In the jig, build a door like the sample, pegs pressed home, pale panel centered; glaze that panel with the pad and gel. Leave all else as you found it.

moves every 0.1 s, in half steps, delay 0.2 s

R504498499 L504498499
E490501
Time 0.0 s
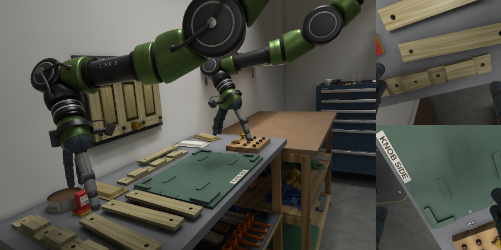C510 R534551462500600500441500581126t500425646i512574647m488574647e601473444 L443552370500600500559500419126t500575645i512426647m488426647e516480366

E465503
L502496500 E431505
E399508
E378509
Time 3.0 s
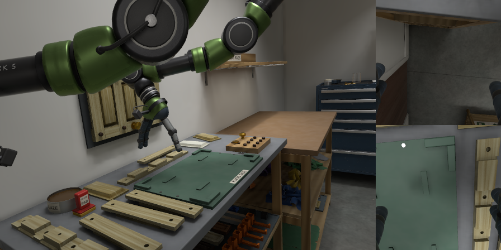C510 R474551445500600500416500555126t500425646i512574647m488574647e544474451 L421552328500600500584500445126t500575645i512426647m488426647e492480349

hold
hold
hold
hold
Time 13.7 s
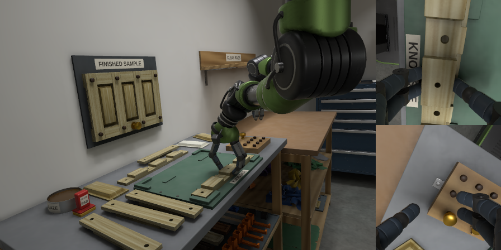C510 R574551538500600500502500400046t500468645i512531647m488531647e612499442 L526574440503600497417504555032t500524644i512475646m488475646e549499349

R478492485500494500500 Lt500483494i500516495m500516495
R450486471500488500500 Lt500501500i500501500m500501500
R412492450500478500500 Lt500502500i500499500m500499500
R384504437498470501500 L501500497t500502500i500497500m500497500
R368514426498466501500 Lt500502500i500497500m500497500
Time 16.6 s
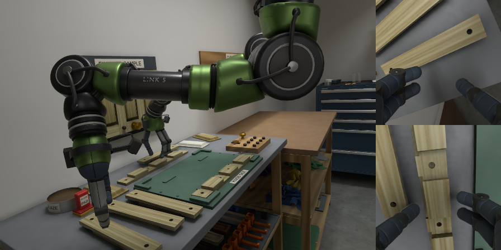C510 R465568480503600498583497444046t500468645i512531647m488531647e560485457 L455556357493598520539522410043t500531645i512471647m488470647e539499357

L503498501
hold
hold
hold
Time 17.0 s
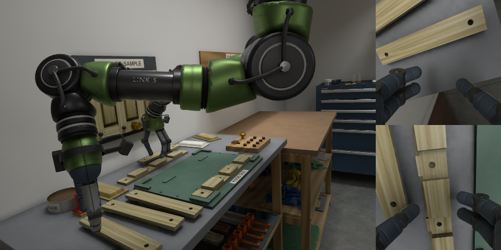C510 R465567480503600498583497444046t500468645i512531647m488531647e560485457 L453556354491598519545521413043t500531645i512471647m488470647e537499357

hold
R504496499
hold
hold
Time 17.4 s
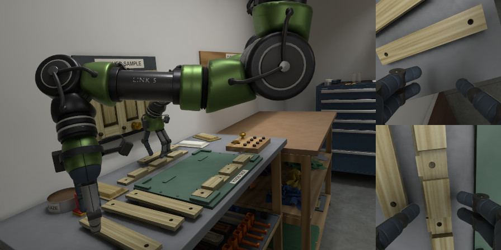C510 R465567480503600498583497444046t500468645i512531647m488531647e560485457 L453556354491598519545521413043t500531645i512471647m488470647e537499357

hold
hold
R501518497499498498500
R498536497499496496500
R498546497
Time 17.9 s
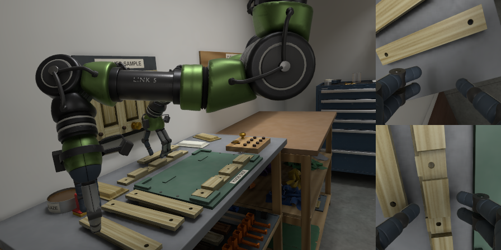C510 R465567479503600498583497444046t500468645i512531647m488531647e560485457 L453556354491598519545521413043t500531645i512471647m488470647e537499357

R501542497499498498500
R503526498
R504512499
hold
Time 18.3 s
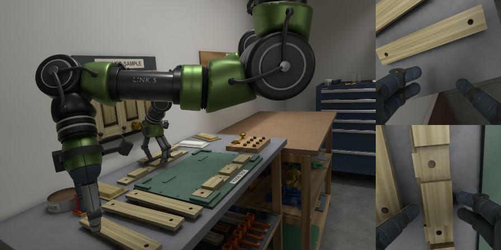C510 R465574479505600498584495445046t500468645i512531647m488531647e555482458 L453556354491598519545521413043t500531645i512471647m488470647e537499357

hold
hold
Rt500503500i500496500m500496500
Rt500511500i500488500m500488500
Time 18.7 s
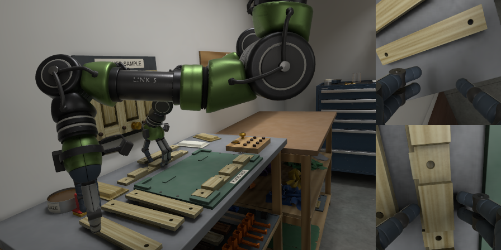C510 R465576479505600497584495445046t500468645i512531647m488531647e554481458 L453556354491598519545521413043t500531645i512471647m488470647e537499357

Ri500488500m500488500
Rt500505500i500497500m500497500
Rt500512496i500491497m500491497
Rt500526489i500480492m500481492
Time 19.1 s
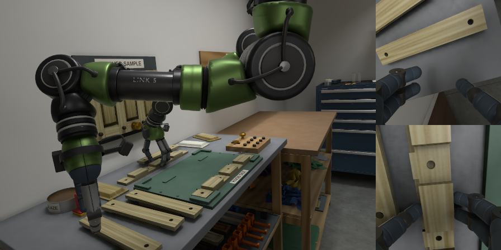C510 R465576479505600497584495445035t500473646i512525647m488525647e554481458 L453556354491598519545521413043t500531645i512471647m488470647e537499357

R503496501t500535482i500472488m500472488 L503496501501498502500
R501486502t500533483 L503488501512486507500
R503472501500504500500t500534483i500470488m500470488 L504482499522472515500
R511456495500524500500 L506484498528446520500
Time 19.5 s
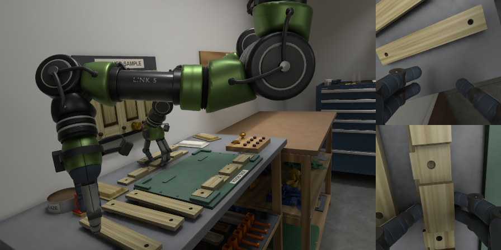C510 R465576479505600497584495445032t500476644i512525647m488525646e554481458 L453556354490598519546522414043t500531645i512471647m488470647e537499356

R524448489500548500500 L508490497525426524500
R534456482500574500500 L507498500518408520500
R541474478500592500500 L507502503512402514500
R541488478500602500500 L505504504505398508500
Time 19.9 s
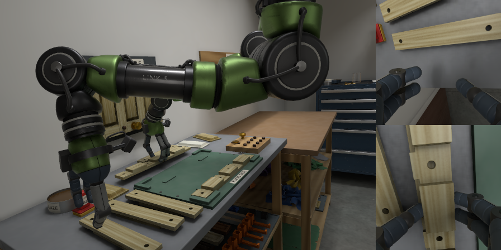C510 R466570478504600497576494436032t500476644i512525647m488524646e558484456 L453553354474593527563538432043t500531645i512471647m488470647e543499356

R539494479500606500500 L502504503503396505500
R537494480500606500500 L502504503501396504500
R536494481501606497500 L501504504499396503500
R534494482501606497500 L501502504502396499500
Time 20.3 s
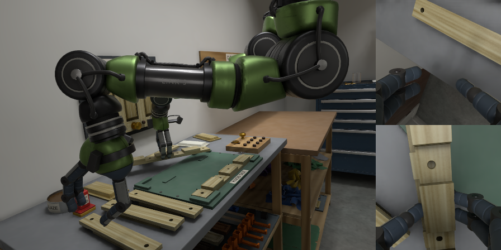C510 R473567474501600494529494404032t500476644i512525647m488524646e560485453 L453554354456589510587545482043t500531645i512471647m488470647e549499356

R532494484499606498500 L499502503503396493500
R531496485500606500500 L498502501507398488500
R529496486499606498500 L498504501512404485500
R526494488499606498500 L500502500515422483500
